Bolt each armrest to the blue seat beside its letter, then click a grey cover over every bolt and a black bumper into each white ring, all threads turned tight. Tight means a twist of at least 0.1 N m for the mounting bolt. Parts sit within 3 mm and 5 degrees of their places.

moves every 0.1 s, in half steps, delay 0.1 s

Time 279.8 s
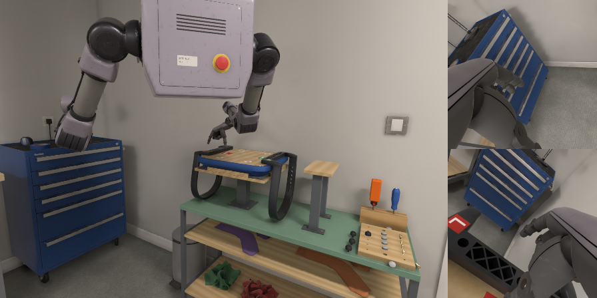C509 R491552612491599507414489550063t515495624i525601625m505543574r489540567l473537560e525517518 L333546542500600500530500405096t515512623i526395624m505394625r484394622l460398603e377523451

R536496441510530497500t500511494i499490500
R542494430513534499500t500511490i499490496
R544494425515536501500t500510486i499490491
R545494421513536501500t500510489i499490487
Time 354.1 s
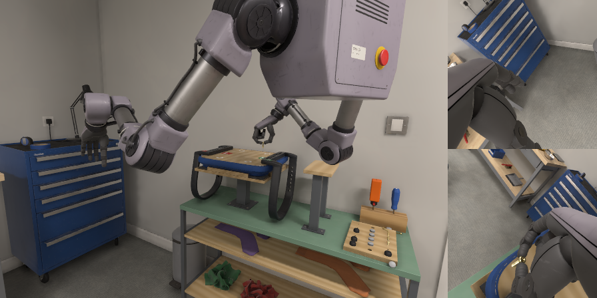C509 R544539529500600500400500509000t516534608i522555610m505543569r489541561l473539555e602534472 L390547466500600500555500416096t515512623i526395624m505394625r484394622l460398603e457523391

hold
R508506514500506500500
R514512531500514500500
R525522552501524498500
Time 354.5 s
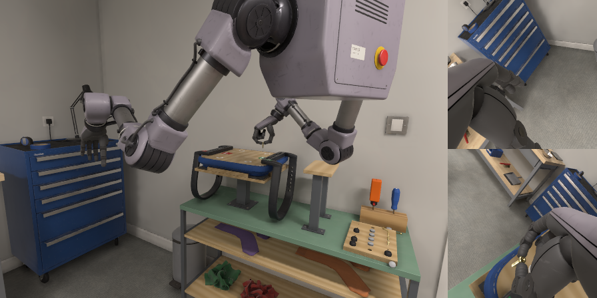C509 R546541532500600500401500513000t516534608i522555610m505543569r489541561l473539555e604534473 L390547466500600500555500416096t515512623i526395624m505394625r484394622l460398603e457523391

R535530569503532497500
R541536578505536498500
R539540577505534498500
R525544551503524497500
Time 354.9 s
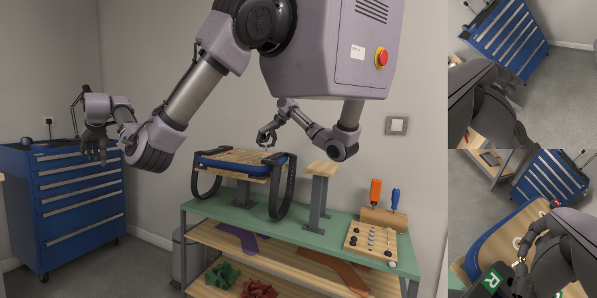C509 R553548548502600501407502536000t516534608i522555610m505543569r489541561l473539555e611532476 L390547466500600500555500416096t515512623i526395624m505394625r484394622l460398603e457523391

R513542522
R503528503
hold
R500502500
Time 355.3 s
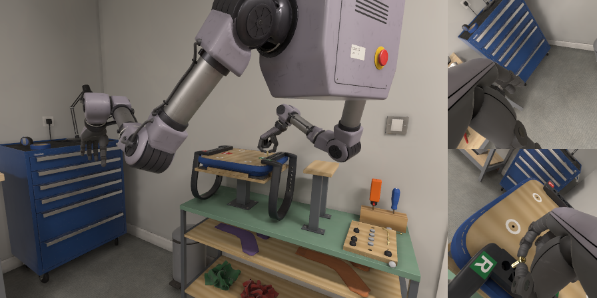C509 R555554551503600502409502540000t516534608i522555610m505543569r489541561l473539555e611532475 L390547466500600500555500416096t515512623i526395624m505394625r484394622l460398603e457523391

hold
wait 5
R500498500
hold
hold
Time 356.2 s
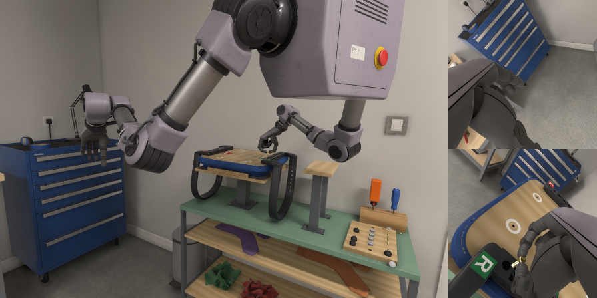C509 R555554551503600502409502540000t516534608i522555610m505543569r489541561l473539555e611532475 L390547466500600500555500416096t515512623i526395624m505394625r484394622l460398603e457523391

hold
R500510496492502503500
R499518491485504505500
R499524491
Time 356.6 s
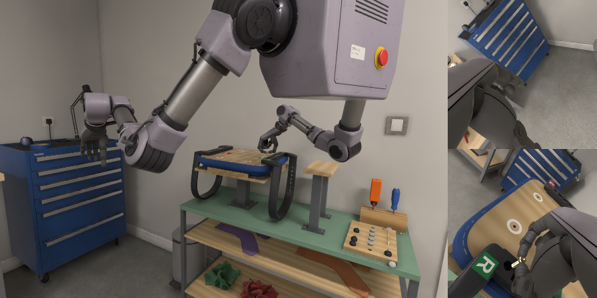C509 R555556549502600497409503541000t516534608i522555610m505543569r489541561l473539555e612532475 L390547466500600500555500416096t515512623i526395624m505394625r484394622l460398603e457523391

R500526496
R498520499
R499510504
R499504504
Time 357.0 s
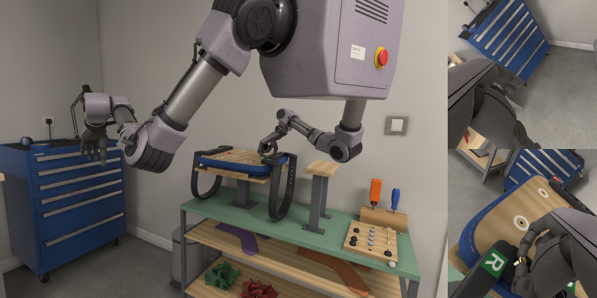C509 R554560549501600495409503542000t516534608i522555610m505543569r489541561l473539555e612533474 L390547466500600500555500416096t515512623i526395624m505394625r484394622l460398603e457523391

R499504502t500502499i500498500
R500504500t500501500i500499500
Rt500499500i500500499
Ri500501499
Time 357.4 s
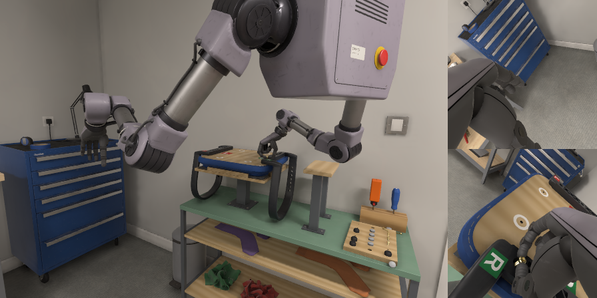C509 R554560549501600496409503542001t515534609i522556610m505543569r489541561l473539555e612533474 L390547466500600500555500416096t515512623i526395624m505394625r484394622l460398603e457523391

Rt500499500
Rt500499500i500502500
Rt500497500i500503500
Rt500496500i500506500m500500502r500500502l500500501
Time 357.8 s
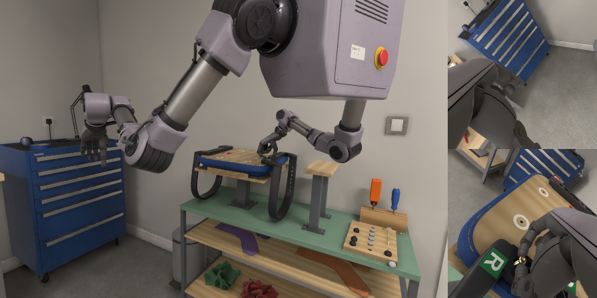C509 R554560549501600496409503542004t515532609i522558610m505543569r489541561l473539555e612533474 L390547466500600500555500416096t515512623i526395624m505394625r484394622l460398603e457523391

Rt500497500m500500504r500499503l500499503
Rt500499500m500500504r500499504
Rm500500503l500499503
Rm500500502r500500502
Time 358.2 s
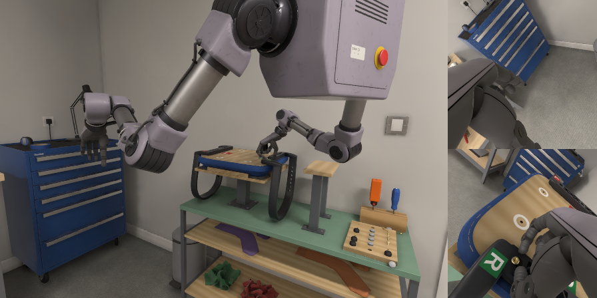C509 R554560549501600496409503542009t515530609i522563610m505543573r489540565l473537559e612533474 L390547466500600500555500416096t515512623i526395624m505394625r484394622l460398603e457523391

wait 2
R501494496
R503488493
R507490488
R509498482497498501500
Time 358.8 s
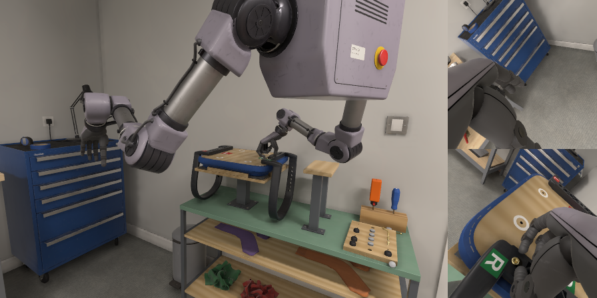C509 R555559548501600496409503542009t515530609i522563610m505543574r489540566l473537559e613533474 L390547466500600500555500416096t515512623i526395624m505394625r484394622l460398603e457523391

R509502478
R508502479
R508508484
R505512491
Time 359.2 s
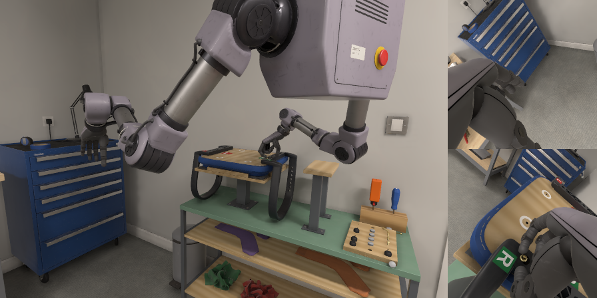C509 R557559544501600495409503541009t515530609i522563610m505543574r489540566l473537559e617533471 L390547466500600500555500416096t515512623i526395624m505394625r484394622l460398603e457523391

R504510500
R502504505
R503500508
R503500508
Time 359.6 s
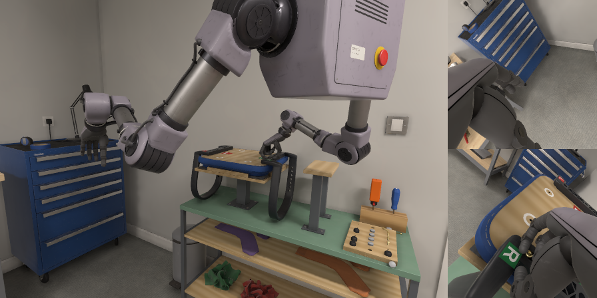C509 R558561544501600495409503541009t515530609i522563609m505543574r489540566l473537559e618533471 L390547466500600500555500416096t515512623i526395624m505394625r484394622l460398603e457523391

R502500507
R502500507
R498496506
R493492506
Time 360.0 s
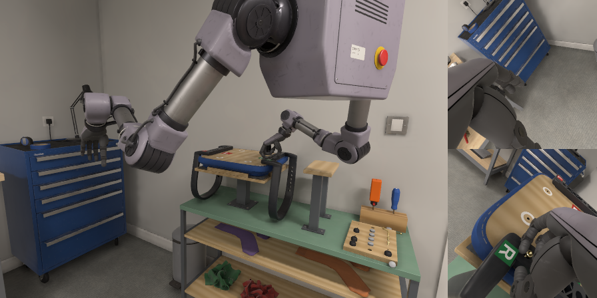C509 R558560546501600495409503541009t515530609i522563609m505543574r489540566l473537559e618532472 L390547466500600500555500416096t515512623i526395624m505394625r484394622l460398603e457523391

R488492508
R486494514
R486496514
R488494515503500499500
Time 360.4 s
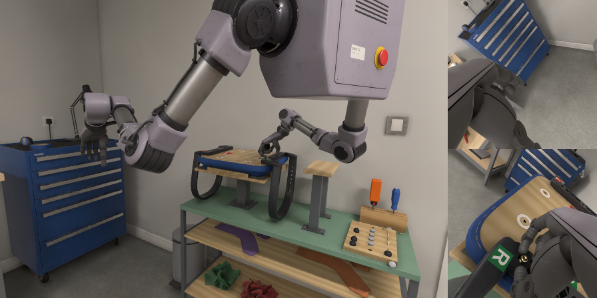C509 R556559548501600494409503541009t515530609i522563610m505543574r489540566l473537559e614532474 L390547466500600500555500416096t515512623i526395624m505394625r484394622l460398603e457523391

hold
R497498503
R499500502
hold
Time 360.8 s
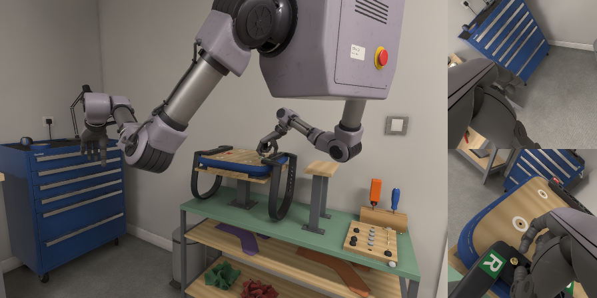C509 R554558549501600496409503541009t515530609i522563610m505543574r489540566l473537559e612532475 L390547466500600500555500416096t515512623i526395624m505394625r484394622l460398603e457523391

R500500500
hold
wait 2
R499494497
R496490494
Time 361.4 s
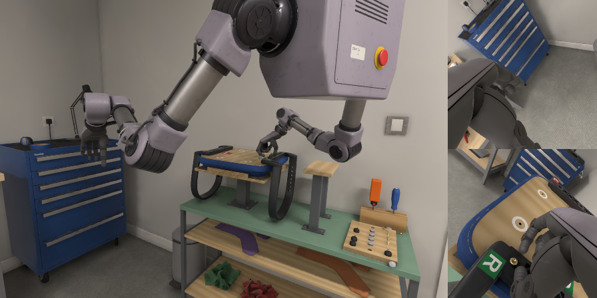C509 R554558549501600496409503541009t515530609i522563610m505543574r489540566l473537559e612532475 L390547466500600500555500416096t515512623i526395624m505394625r484394622l460398603e457523391

R493494491500502500500
R488504487497502501500
R487508484
R488508487
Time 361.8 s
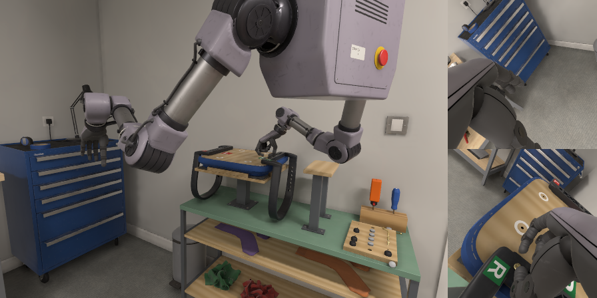C509 R552558547501600495409503542009t515530609i522563610m505543574r489540566l473537559e610533473 L390547466500600500555500416096t515512623i526395624m505394625r484394622l460398603e457523391

R491512490
R494516493
R497512501
R501504509
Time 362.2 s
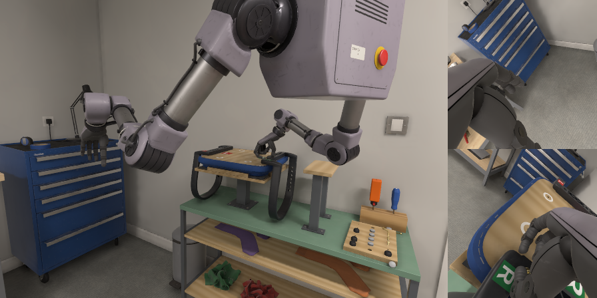C509 R551561545501600494409503542009t515530608i522563610m505543574r489540566l473537559e608534471 L390547466500600500555500416096t515512623i526395624m505394625r484394622l460398603e457523391

R501500513
R502498511
R504494506
R508490501
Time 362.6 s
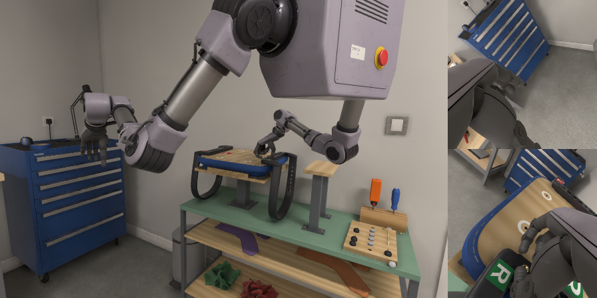C509 R551560547501600495409503542009t515530609i522563610m505543574r489540566l473537559e608534473 L390547466500600500555500416096t515512623i526395624m505394625r484394622l460398603e457523391

R510488502
R510488506
R511488511
R511488511501498498500
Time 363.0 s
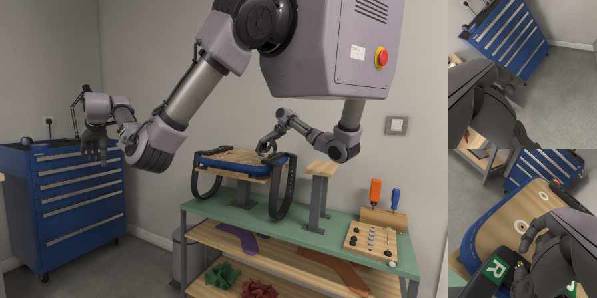C509 R553558549501600495409503542009t515530609i522563610m505543574r489540566l473537559e611532475 L390547466500600500555500416096t515512623i526395624m505394625r484394622l460398603e457523391

hold
R504498501500500500500
hold
hold
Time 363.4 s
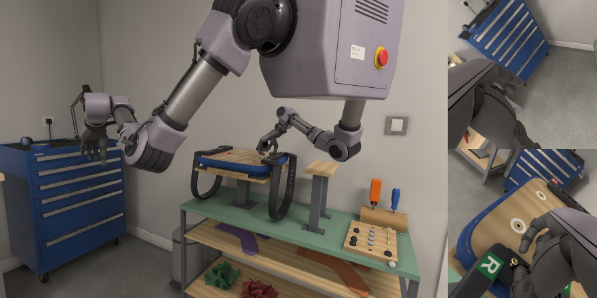C509 R555557549501600495409503541009t515530609i522563610m505543574r489540566l473537559e612532476 L390547466500600500555500416096t515512623i526395624m505394625r484394622l460398603e457523391

hold
R500482500t500498500i500502500
R500464494502500501500
R506454468502496505500
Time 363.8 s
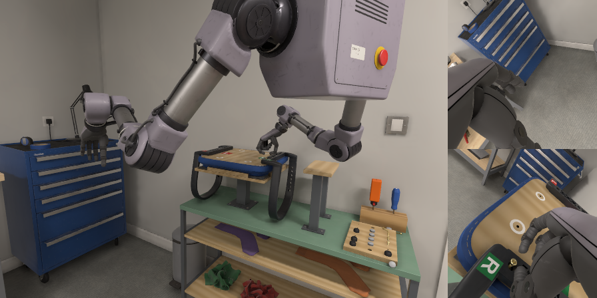C509 R554553549501600496409503541011t515529609i522564610m505543574r489540566l473537559e613531476 L390547466500600500555500416096t515512623i526395624m505394625r484394622l460398603e457523391

R513460434501492509500
R523474408499488508500
R526486394498484510500
R527502392498484510500
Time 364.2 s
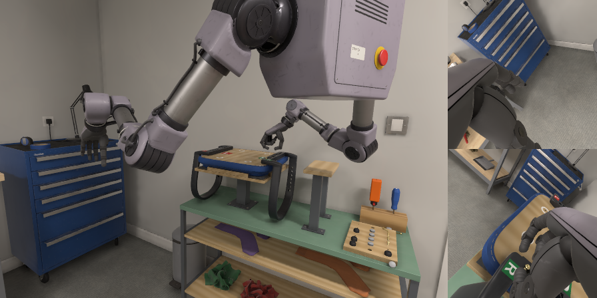C509 R558547532495600496406497534011t515528609i523565610m505543574r489540566l473537559e630530469 L390547466500600500555500416096t515512623i526395624m505394625r484394622l460398603e457523391

R530514389498484510500
R532530395496484509500
R535542404495486509500
R538556412495488507500
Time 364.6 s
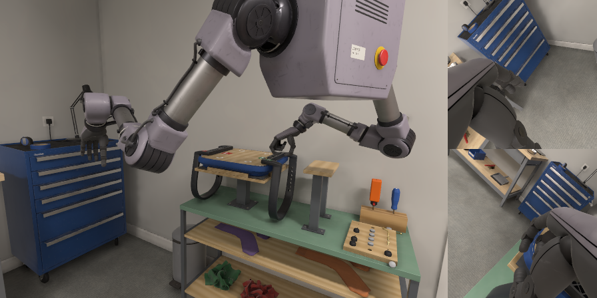C509 R565552510490599494403491524011t515528609i523565610m505543574r489540566l473537559e654521456 L390547466500600500555500416096t515512623i526395624m505394625r484394622l460398603e457523391

R542564418495488507500
R546570426497490507500
R550570431498494506500
R554572433498496506500
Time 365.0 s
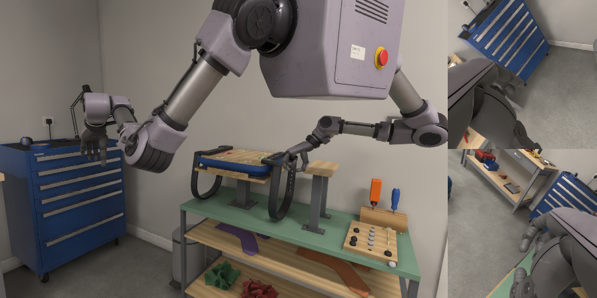C509 R575566494486599491402487518011t515528609i523565610m505543574r489540566l473537559e667510445 L390547466500600500555500416096t515512623i526395624m505394625r484394622l460398603e457523391

R558572432
R562572438
R565570442499500502500
R571570448499502502500
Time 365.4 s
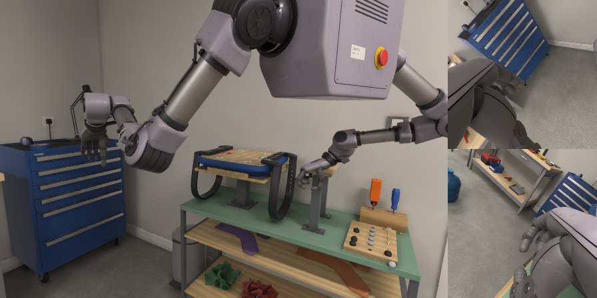C509 R588582480483598491403485517011t515528609i523565610m505543574r489540566l473537559e674501436 L390547466500600500555500416096t515512623i526395624m505394625r484394622l460398603e457523391

R576566459500504500500
R583566468499506497500
R587564480500506496500
R591560492498506493500
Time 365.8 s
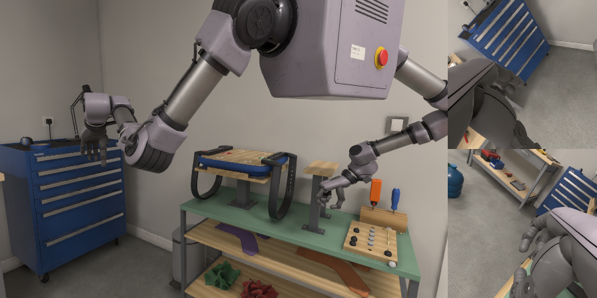C509 R605596473484598491403486521011t515528609i523565610m505543574r489540566l473537559e678494436 L390547466500600500555500416096t515512623i526395624m505394625r484394622l460398603e457523391

R594558500497508490500
R597554505498510489500
R595548509498510489500
R601546511498512489500
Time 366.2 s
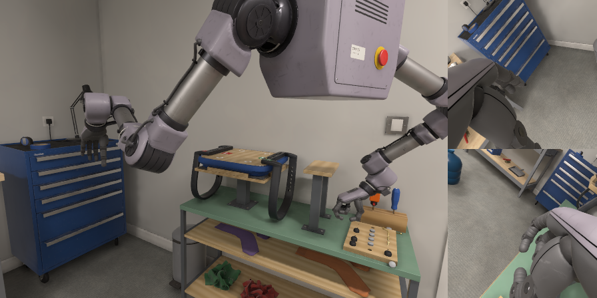C509 R626607474491599491404494528011t515528609i523565610m505543574r489540566l473537559e679492441 L390547466500600500555500416096t515512623i526395624m505394625r484394622l460398603e457523391

R603542512499514491500
R603538512501514492500
R606536513503514493500
R605532513505514493500
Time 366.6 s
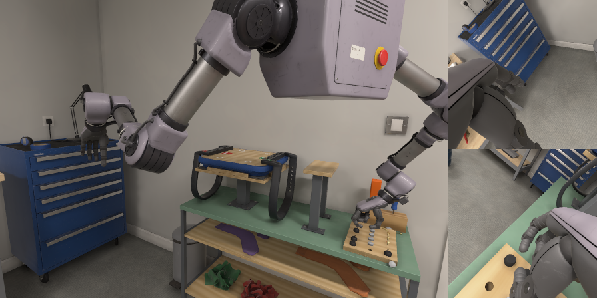C509 R648616477496600492407499537011t515528609i523565610m505543574r489540566l473537559e678494444 L390547466500600500555500416096t515512623i526395624m505394625r484394622l460398603e457523391

R606532509507516492500
R602532507509516493500
R592534506510516495500
R561538502508510497500
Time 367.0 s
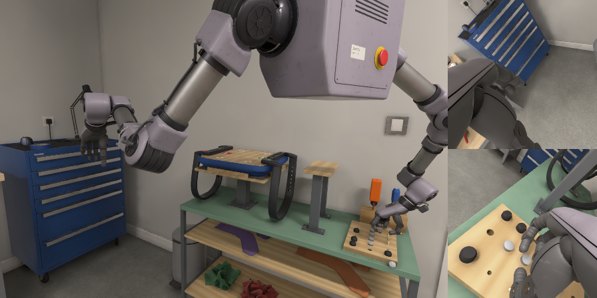C509 R669623479499600499412500548011t515528609i523565610m505543574r489540566l473537559e674501445 L390547466500600500555500416096t515512623i526395624m505394625r484394622l460398603e457523391

R526538499503504497500
R504526500
hold
hold
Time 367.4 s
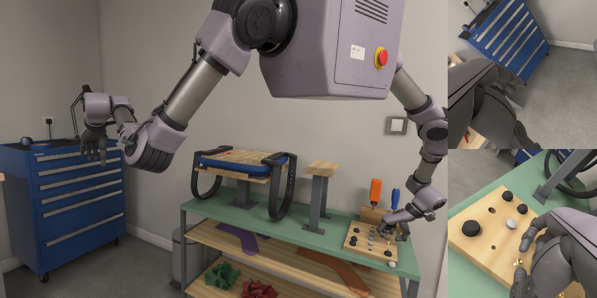C509 R672628479500600500413500549011t515528609i523565610m505543574r489540566l473537559e668508447 L390546466500600500555500416096t515512623i526395624m505394625r484394622l460398603e457523391

hold
hold
R492512510500502500500
R489522517
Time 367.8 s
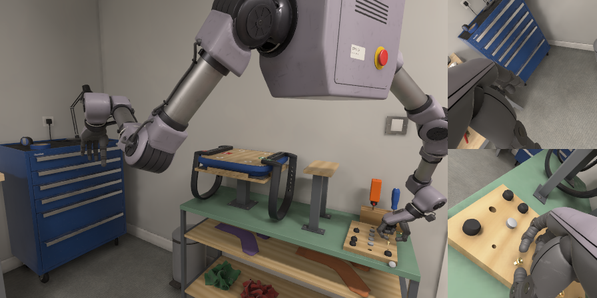C509 R672629480501600500413500550011t515528609i523565610m505543574r489540566l473537559e668509447 L390547466500600500555500416096t515512623i526395624m505394625r484394622l460398603e457523391

R489528517
R496524509
R497514501
R501504498500500500500
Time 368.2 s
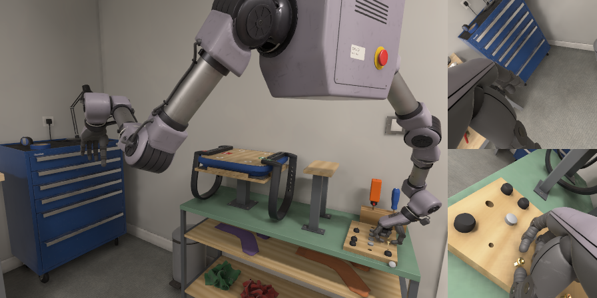C509 R670633482500600500413500550011t515528609i523565610m505543574r489540566l473537559e662515451 L390546466500600500555500416096t515512623i526395624m505394625r484394622l460398603e457523391

hold
Rt500503500i500498500
Rt500506500i499495500
hold
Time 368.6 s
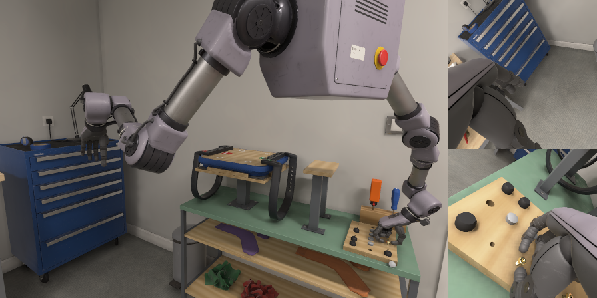C509 R671633482500600500413500550008t515530609i522563610m505543574r489540566l473537559e662515451 L390547466500600500555500416096t515512623i526395624m505394625r484394622l460398603e457523391

R500500500i499495500
Ri499495500
Rt500501500i499495500
Rt500502500i499495500
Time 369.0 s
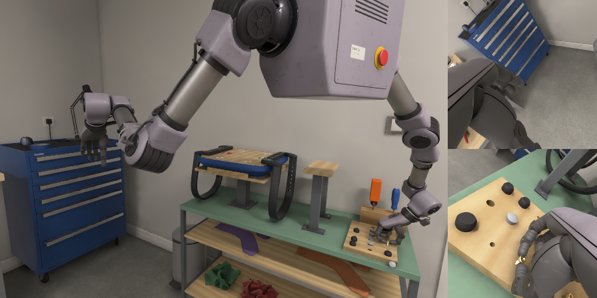C509 R671633482500600500413500550001t515534609i522557610m505543574r489540566l473537559e662515451 L390547466500600500555500416096t515512623i526395624m505394625r484394622l460398603e457523391

Rt500500499i500499499
Rt501501498i500499498m500500498r500500498l500500499
Rm500500497r500500497l500500498
Rt501503499i500497499m500500497l500500497
